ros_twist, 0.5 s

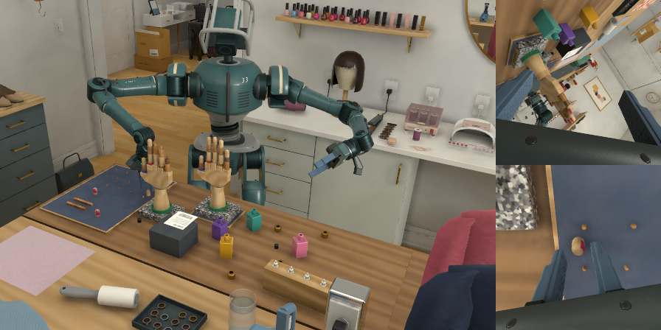R 389 -305 52, 0 0 -100, -30 -95 0, 29. L 546 304 212, 37 -85 -38, 72 0 70, 100. Base. Camera 2016 -13 960, -89 5 -45, 4 100 3

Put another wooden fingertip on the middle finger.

right_twist: {linear: {x: 0.002, y: 0.001, z: -0.045}, angular: {x: 0.00, y: 0.00, z: 0.00}}
right_gripper: {position: 0.029}
left_twist: {linear: {x: 0.000, y: 0.000, z: 0.000}, angular: {x: 0.00, y: 0.00, z: 0.00}}
left_gripper: {position: 0.100}
cmd_vel: {linear: {x: 0.000, y: 0.000}, angular: {z: 0.000}}
